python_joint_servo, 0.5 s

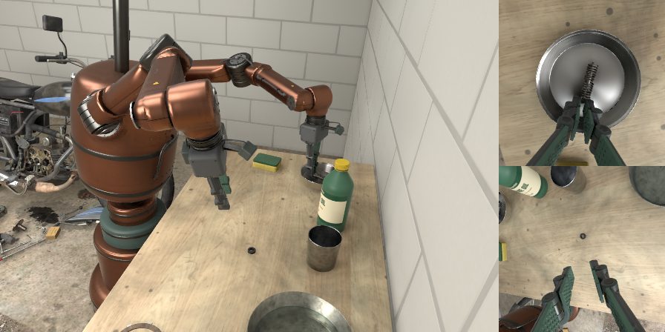R joints 133 40 116 67 59 107 99, 589 -543 235, 8 36 -93, 19 -92 -34, 31. L joints 113 16 -92 43 113 -84 24, 766 -45 39, 5 -3 -100, -41 -91 0, 8. Torso joints 286. Camera 782 -1191 713, -18 84 -51, 97 23 3
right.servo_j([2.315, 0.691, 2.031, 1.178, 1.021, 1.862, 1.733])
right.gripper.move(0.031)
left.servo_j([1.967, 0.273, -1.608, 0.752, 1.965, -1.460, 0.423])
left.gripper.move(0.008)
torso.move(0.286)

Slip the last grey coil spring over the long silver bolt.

left.gripper.move(0.024)
